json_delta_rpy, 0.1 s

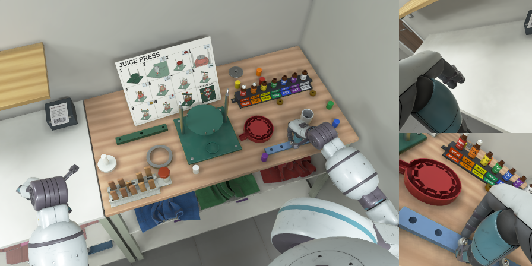R 143 -748 31, 1 0 -100, 63 -78 0, 6, tips 22 40 154, 24 77 155, 8 55 93. L 808 -33 291, 0 0 -100, -100 0 0, 119, tips 21 14 152, 30 -130 154, 6 -130 154. Base. Camera 157 163 1406, 23 -48 -84, -91 -41 -1

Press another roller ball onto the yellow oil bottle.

{"right": {"grip": 0.01, "index": {"index_x": 0.0, "index_y": -1.4, "index_z": -0.5}}}
